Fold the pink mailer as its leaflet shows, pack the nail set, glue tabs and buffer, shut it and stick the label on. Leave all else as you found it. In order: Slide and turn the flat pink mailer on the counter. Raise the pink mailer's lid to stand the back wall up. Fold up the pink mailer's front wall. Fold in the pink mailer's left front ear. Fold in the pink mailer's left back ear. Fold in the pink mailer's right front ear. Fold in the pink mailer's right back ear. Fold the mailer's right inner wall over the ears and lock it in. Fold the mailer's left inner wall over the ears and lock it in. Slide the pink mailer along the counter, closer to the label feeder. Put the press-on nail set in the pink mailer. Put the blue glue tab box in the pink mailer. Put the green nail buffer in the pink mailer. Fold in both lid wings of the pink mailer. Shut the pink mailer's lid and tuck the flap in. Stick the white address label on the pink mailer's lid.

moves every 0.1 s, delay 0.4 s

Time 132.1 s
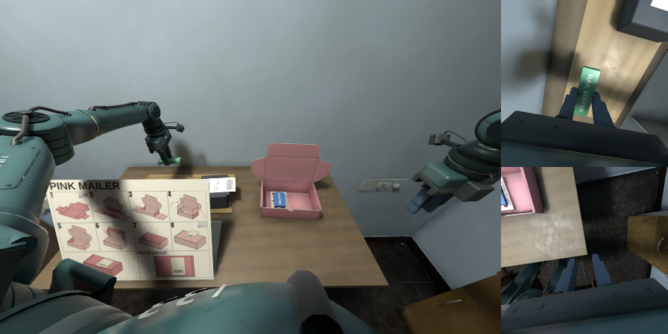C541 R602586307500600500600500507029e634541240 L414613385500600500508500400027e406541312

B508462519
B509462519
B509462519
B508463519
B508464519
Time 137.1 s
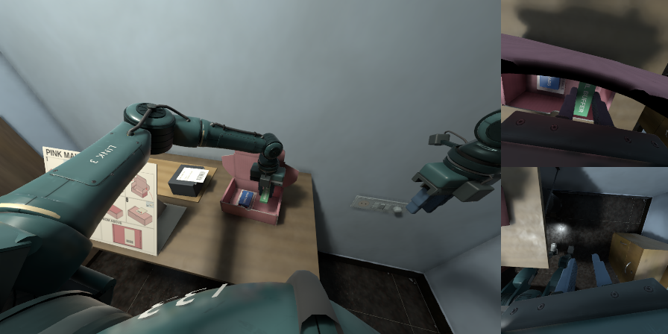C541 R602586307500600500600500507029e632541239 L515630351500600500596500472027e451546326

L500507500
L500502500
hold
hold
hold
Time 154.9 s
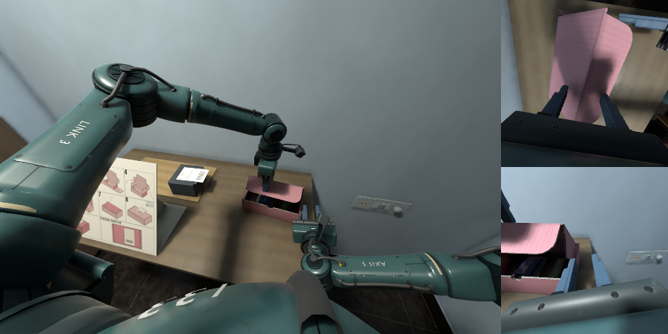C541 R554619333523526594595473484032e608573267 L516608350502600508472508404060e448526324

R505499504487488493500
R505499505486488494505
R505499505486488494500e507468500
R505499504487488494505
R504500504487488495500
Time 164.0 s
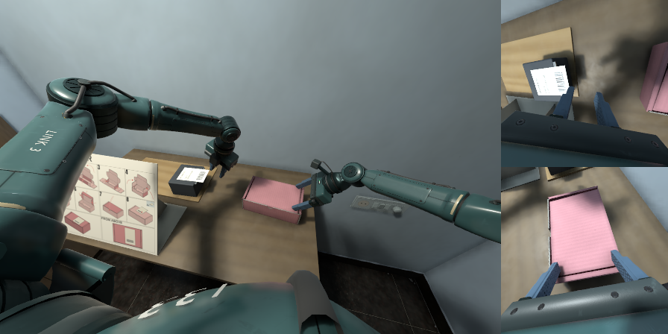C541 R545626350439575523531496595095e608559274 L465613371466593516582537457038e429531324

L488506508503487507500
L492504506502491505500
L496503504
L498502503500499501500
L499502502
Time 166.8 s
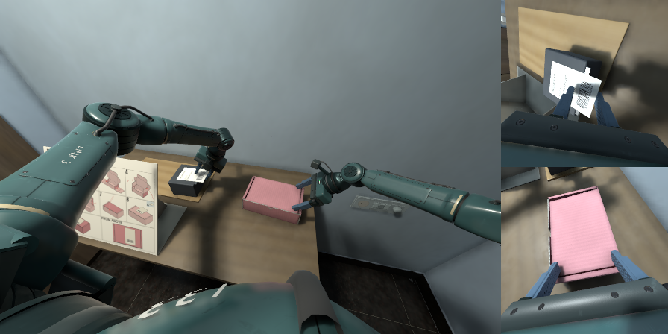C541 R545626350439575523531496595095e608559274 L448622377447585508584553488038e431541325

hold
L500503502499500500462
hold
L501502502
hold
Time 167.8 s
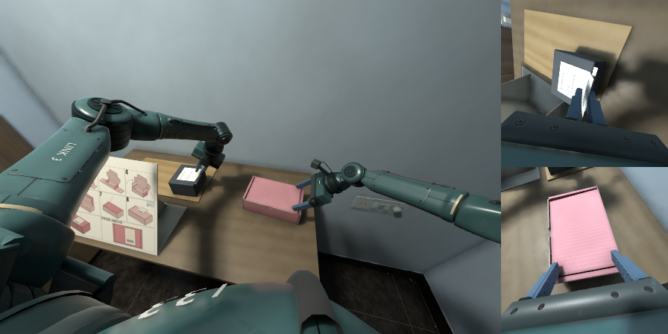C541 R545626350439575523531496595095e608559274 L447618377448585508584553487002e430539325

L494486503
L492486504
L490485504
L490483504
L489479504
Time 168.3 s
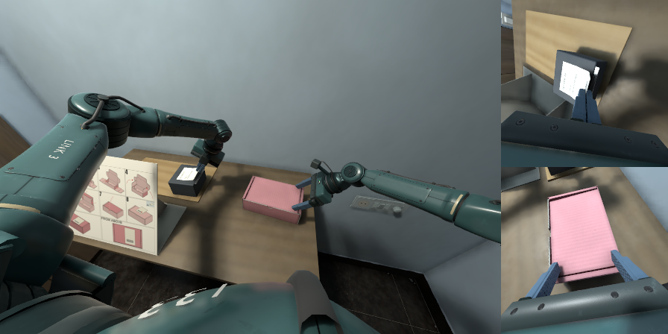C541 R545626350439575524531496595095e608559274 L446614377448585508584553487000e428536324

L489477504
L492475504500500497500
L496476503499500494500e487487493
L498484503499500495500e492489495
L500493503499500498500
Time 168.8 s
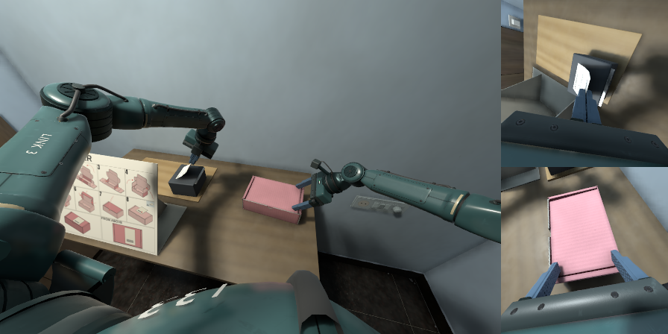C541 R545626350439575523531496595095e608559274 L441604378448585508584553487000e423531322

hold
hold
L500502502
hold
hold
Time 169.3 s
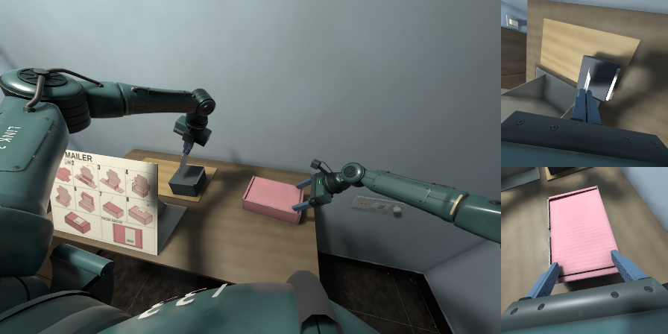C541 R545626350439575523531496595095e608559274 L439594378453588507587547487000e419527319

L514502499499508499500
L527503495499516498500
L533503493499518497500
L533503493498518497500
L533503493498518497500
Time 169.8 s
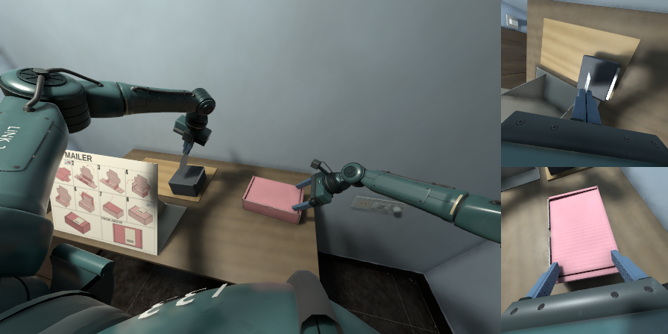C541 R545626350439575523531496595095e608559274 L439594378453588508587547486000e419527319

L533503493499519498500e506495501
L533504493499519499500e508496502
L534503493499518499500e508497502
L533504493500518499500e508497502
L533503493501518500500e511497503
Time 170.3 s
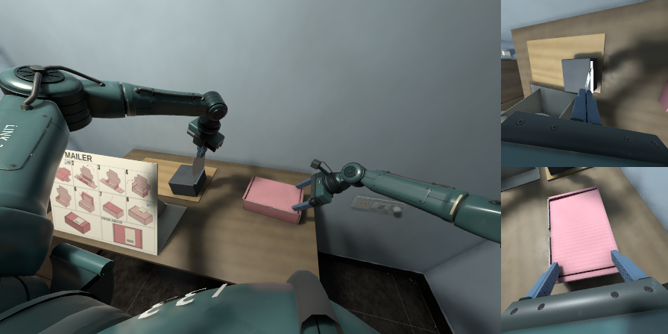C541 R545626350439575523531496595095e608559274 L457595373463591521579542456000e420525320

L533503493501518501500e512497503
L533504493501518501500
L532504493502518501500
L532503493503518502500
L532503493504518502500
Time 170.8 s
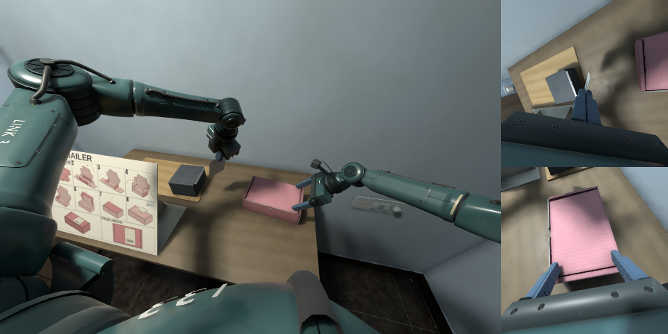C541 R545626350439575523531496595095e608559274 L475595368473590533559543432000e426523321

L532504493504518501500
L532505493505518501500e516497502
L531505494506517501500
L530505495507517500500
L530506494508517500500
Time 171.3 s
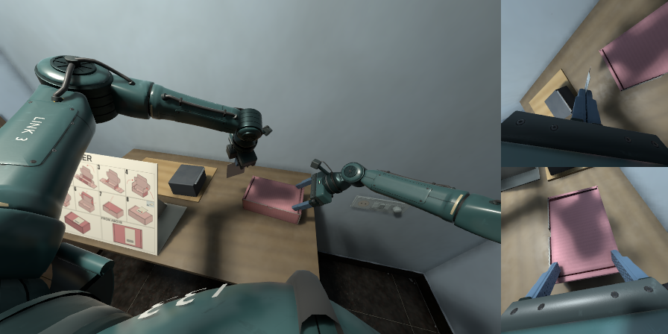C541 R545626350439575523531496595095e608559274 L493596363483587546532549419000e434523323

L530507494508516500500
L529507494508516500500
L529507494509516500500e516501501
L529506494509516499500
L528505494508515499500
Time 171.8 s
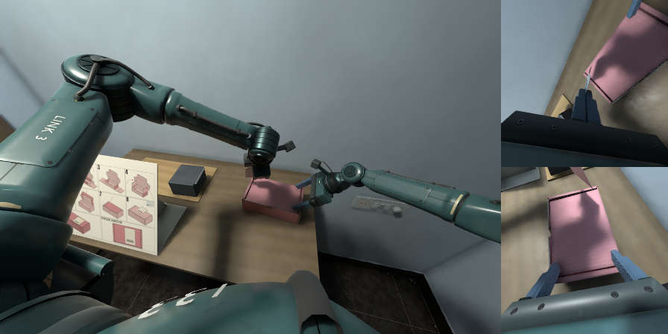C541 R545626350439575523531496595095e608559274 L509598358499580560504560420000e443524324

L524506494507513500500
L517505497505509500500
L508503500502505500500
L503502502
hold
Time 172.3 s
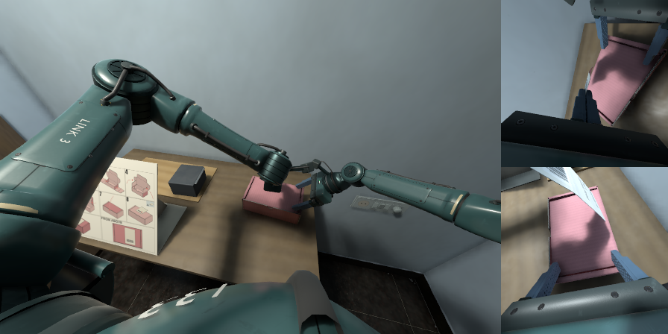C541 R545626350439575523531496595095e608559274 L525600354519569570483572433000e451526325

hold
hold
L500513504501500499500
L501523505503500499500
L500525500
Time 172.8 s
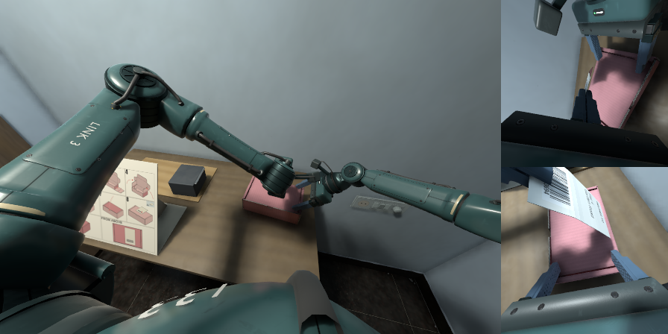C541 R545626350439575523531496595095e608559274 L528601353523567571479574437000e452526325

L498520494501500499500e506512501
L496518491
L497518491
L497518492
L497518494
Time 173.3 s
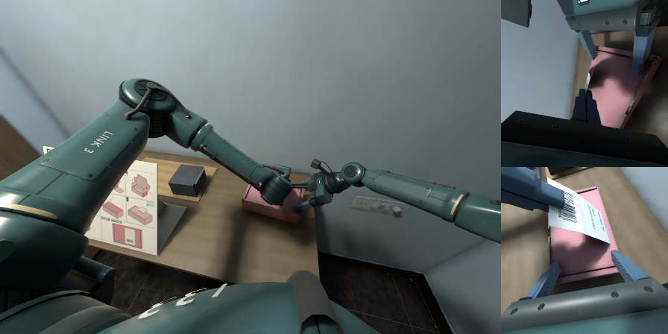C541 R545626350439575523531496595095e608559274 L528610352524564573480577439000e454533326

L498517497
L499516499
L500515499
L500513500
L500509501e499508500
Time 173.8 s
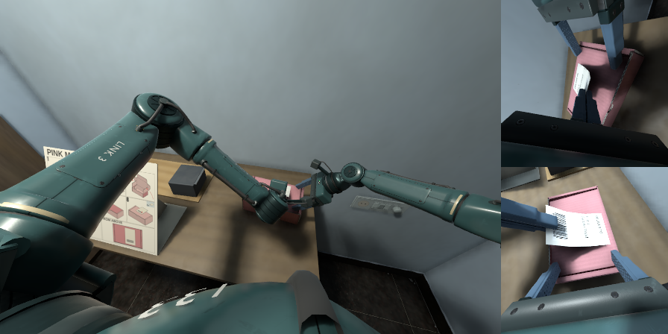C541 R545626350439575523531496595095e608559274 L526619347525564573480577439000e456540326

Le498506500
hold
hold
L501501502500500500515
hold
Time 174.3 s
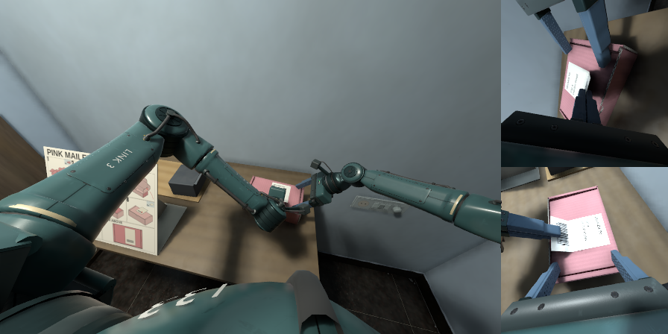C541 R545626350439575523531496595095e608559274 L526624346524564573480577439000e456544326

hold
hold
L500501501
L499497496
L497493492
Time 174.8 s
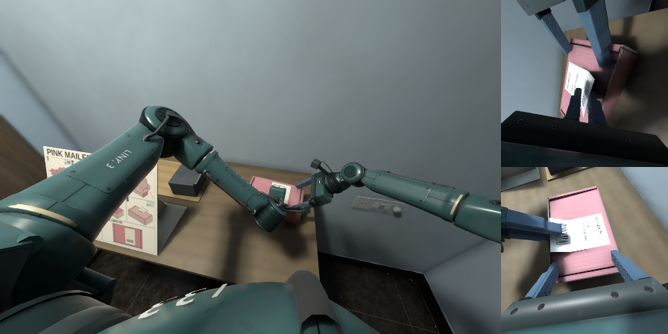C541 R545626350439575523531496595095e608559274 L526623346524564573480577440015e456544326

L496491489
L496489492
L499485500498499501500
L503482510495500502496
L508490525492500503500e497481499
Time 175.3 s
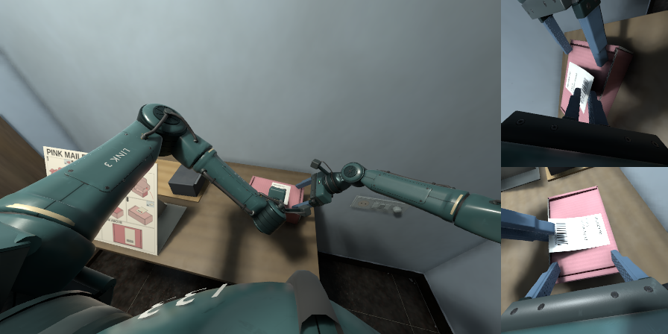C541 R545626350439575523531496595095e608559274 L525620342525564573480577440015e455543326

L512503537489500504493
L514512541487500504500
L514515540487500503500
L513519537488501503494
L511521532490501503500
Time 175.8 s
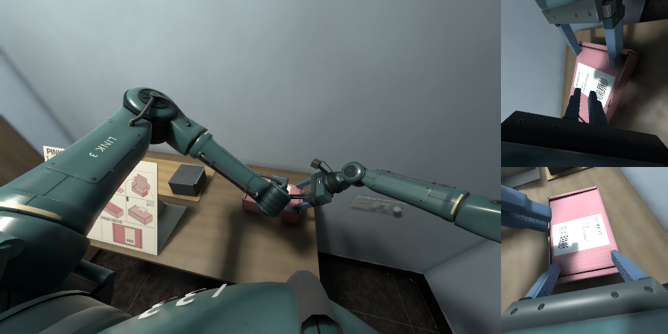C541 R545626350439575523531496595095e608559274 L527614350521572566477569432015e454535326

L507520520494500502500e513512499
L502516509e509508500
L500511503e505504500
L500508502499500500500
hold
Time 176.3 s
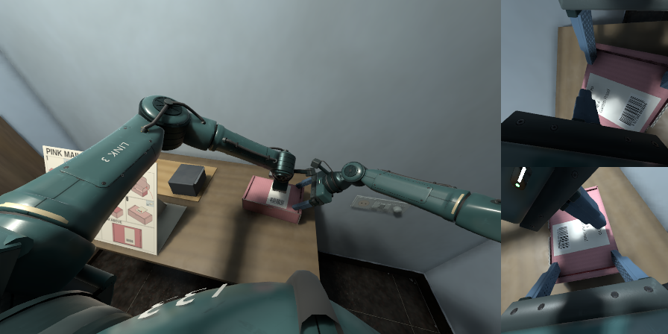C541 R545626350439575523531496595095e608559274 L533623367517584551473554420000e460541326

hold
hold
hold
L500503502
L499504498
L497504491
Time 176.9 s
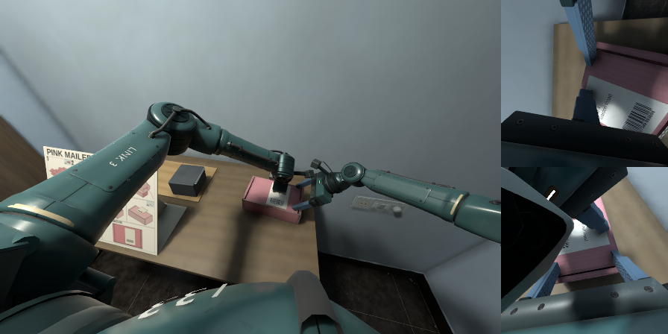C541 R545626350439575523531496595095e608559274 L533626367517585550473553420000e461542326

L494504485
L493504483
L493504484
L494504484
L494504484
L494503484
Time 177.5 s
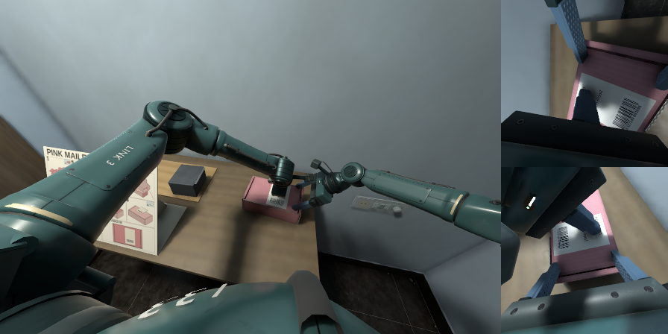C541 R545626350439575523531496595095e608559274 L531626362517584551474554420000e459541326

L494503483
L494503484
L494503485
L495503486
L496503490
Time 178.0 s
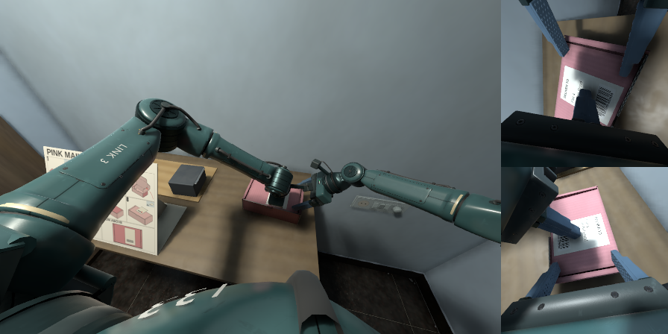C541 R545626350439575523531496595095e608559274 L528626352517584551473554420000e456541326

L498503495
hold
hold
L500502501
hold
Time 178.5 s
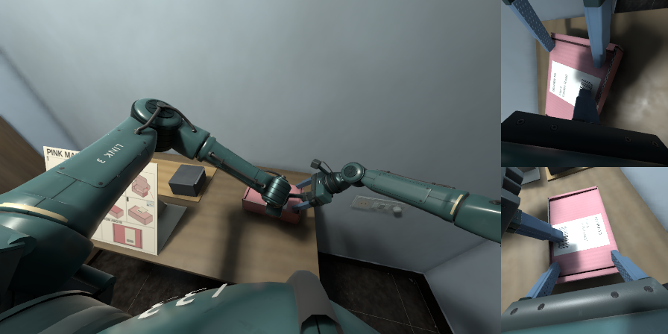C541 R545626350439575523531496595095e608559274 L526627345517584551474554420000e454541326

hold
L500492502500500501514
R500515500 L498483502500500500527
R502497499 L488478507499501499500
R506477497499500496487 L476480512497501499527
R520464491498500494500e516467492 L464481515496501499500e459480496
R535467483496500492476e520465486 L456482516495501499520
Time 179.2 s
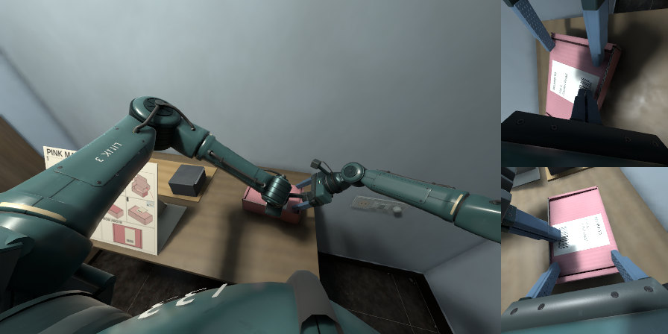C541 R545626350439575523531496595095e608559274 L525623345517584551473554420011e453538326

R543474479494500491500e519470483 L453484518495501499500
R541478481494500491500 L453486519495502499514
R526487488496500494500 L455486517495502499500
R509497495 L460488514495501499500e458506483
L474492510e472509488
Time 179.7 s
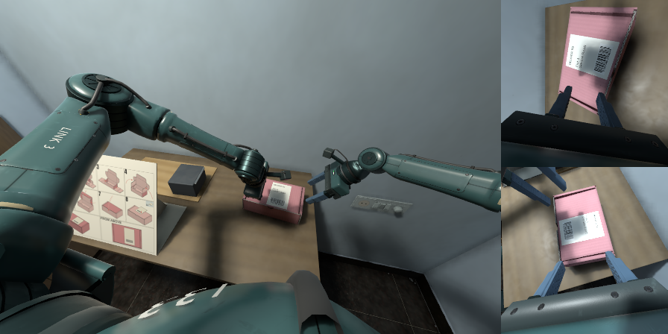C541 R558612343448583519531498595070e616545268 L505613352519588544473548416049e429529323

L486497506e487505494
L496498502
hold
L500501500499500500500
hold
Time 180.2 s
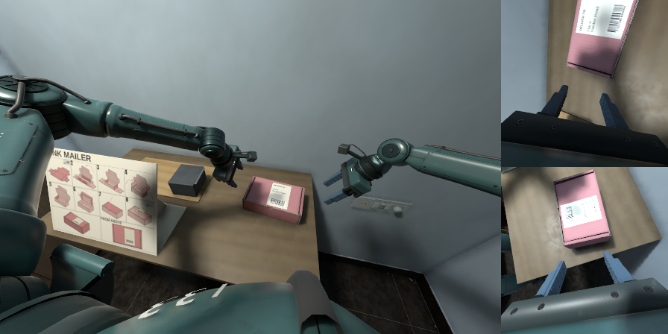C541 R564609340453587516531500595070e619542264 L488607358522590538472543414060e411529315

hold
hold
hold
L500500499
L500500498
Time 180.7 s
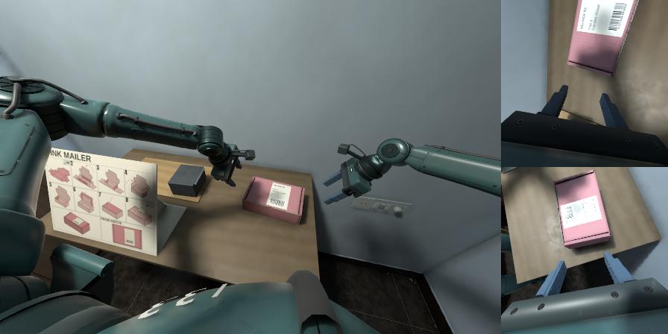C541 R564609340452587516531500595070e619542265 L488607358522590537472542414060e411529315

L500499498
hold
hold
hold
hold
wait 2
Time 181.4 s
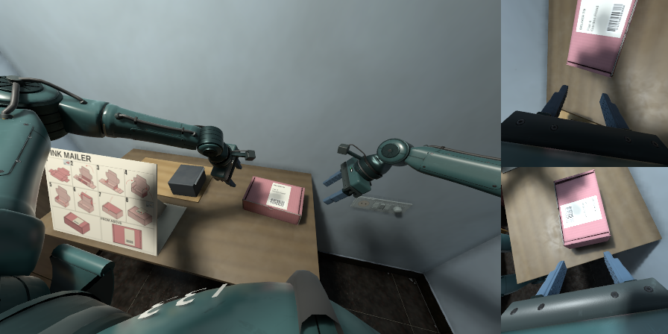C541 R564609340452587516531500595070e619542265 L488607357522590537472542414060e411529315

hold
hold
hold
hold
hold
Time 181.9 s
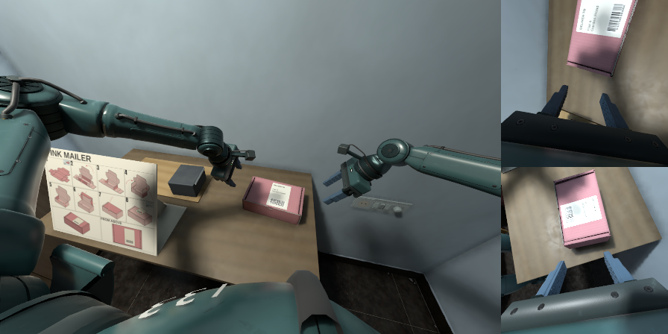C541 R564609340452587516531500595070e619542265 L488607357522590537472542414060e411529315

hold
hold
hold
hold
hold
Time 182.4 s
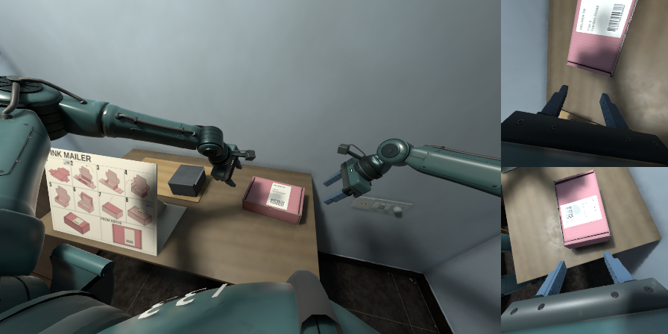C541 R564609340452587516531500595070e619542265 L488607357522590537472542414060e411529315

done
